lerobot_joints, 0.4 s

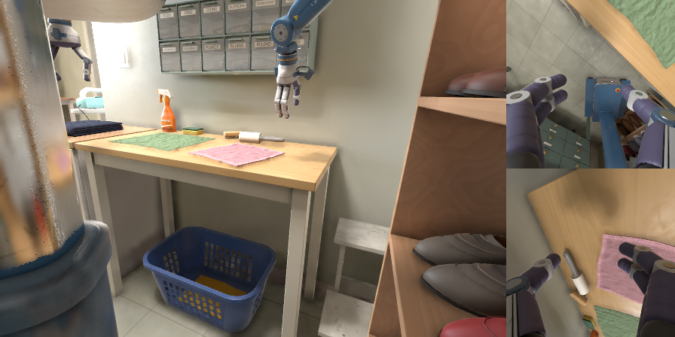R joints 154 74 115 65 51 91, 494 -486 975, 33 -23 -92, -62 68 -39, 77, tips 0 -49 146, 12 45 147, -12 45 147. L joints 125 0 68 0 -57 90, 659 226 1057, 0 0 -100, 0 -100 0, 71, tips 0 49 146, 12 -39 147, -12 -39 147. Torso joints 824. Camera -317 -176 1019, 93 -22 -29, -22 -98 2
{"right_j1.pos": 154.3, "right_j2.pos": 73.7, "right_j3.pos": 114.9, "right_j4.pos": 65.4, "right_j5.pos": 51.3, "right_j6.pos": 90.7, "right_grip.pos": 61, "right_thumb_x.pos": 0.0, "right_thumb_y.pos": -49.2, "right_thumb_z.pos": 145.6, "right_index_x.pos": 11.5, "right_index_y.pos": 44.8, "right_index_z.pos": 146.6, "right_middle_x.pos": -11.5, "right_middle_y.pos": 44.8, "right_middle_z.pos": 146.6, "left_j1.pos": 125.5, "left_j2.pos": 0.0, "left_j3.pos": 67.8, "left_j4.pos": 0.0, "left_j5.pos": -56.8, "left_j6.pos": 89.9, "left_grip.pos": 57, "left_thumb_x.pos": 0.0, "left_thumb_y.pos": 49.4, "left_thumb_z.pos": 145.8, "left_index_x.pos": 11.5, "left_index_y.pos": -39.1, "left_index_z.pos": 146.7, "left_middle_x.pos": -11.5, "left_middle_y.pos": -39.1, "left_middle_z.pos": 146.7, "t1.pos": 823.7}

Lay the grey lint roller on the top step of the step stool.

{"right_j1.pos": 146.3, "right_j2.pos": 62.8, "right_j3.pos": 114.3, "right_j4.pos": 55.1, "right_j5.pos": 43.9, "right_j6.pos": 83.4, "right_grip.pos": 56, "right_thumb_x.pos": 0.0, "right_thumb_y.pos": -44.4, "right_thumb_z.pos": 145.6, "right_index_x.pos": 11.5, "right_index_y.pos": 42.9, "right_index_z.pos": 146.5, "right_middle_x.pos": -11.5, "right_middle_y.pos": 42.9, "right_middle_z.pos": 146.5, "left_j1.pos": 125.3, "left_j2.pos": 0.1, "left_j3.pos": 67.5, "left_j4.pos": 0.0, "left_j5.pos": -57.0, "left_j6.pos": 89.9, "left_grip.pos": 35, "left_thumb_x.pos": 0.0, "left_thumb_y.pos": 33.2, "left_thumb_z.pos": 145.8, "left_index_x.pos": 11.5, "left_index_y.pos": -27.2, "left_index_z.pos": 146.7, "left_middle_x.pos": -11.5, "left_middle_y.pos": -27.2, "left_middle_z.pos": 146.7, "t1.pos": 823.7}
